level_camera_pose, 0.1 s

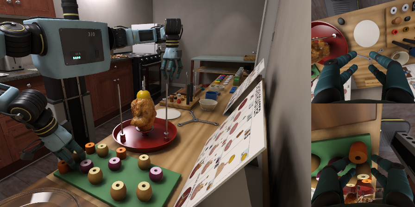R -273 362 493, 23 93 29, -80 1 60, 35, tips 18 -26 131, 19 26 131, -19 26 132, -19 -25 132. L 76 176 870, 0 100 0, 65 0 76, 27, tips 18 21 131, 19 -22 131, -19 -21 131, -19 21 131. Base. Camera 1197, -1 34 94, 100 2 0
R432591373523593529420501560035t500500500i500500500m500500500r500500500 L519544468500600500565500576027t500500500i500500500m500500500r500500500 B500500500

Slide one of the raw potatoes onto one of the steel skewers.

R432589373523593529420501560035i500501500m500496499r500504500 L519544467500600500565500576026i500501500
